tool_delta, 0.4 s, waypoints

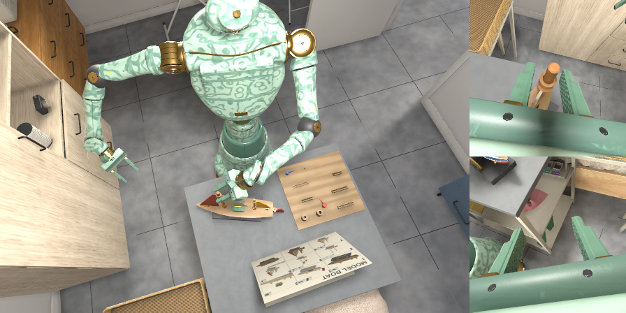R -570 1222 411, 60 62 -52, -65 0 -76, 62. L -145 1102 277, -78 57 -25, -30 0 95, 34. Base. Camera 1414, -7 93 37, 100 7 0

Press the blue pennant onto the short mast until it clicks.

R500500500500500500500 L500500491500500500499 B500500500
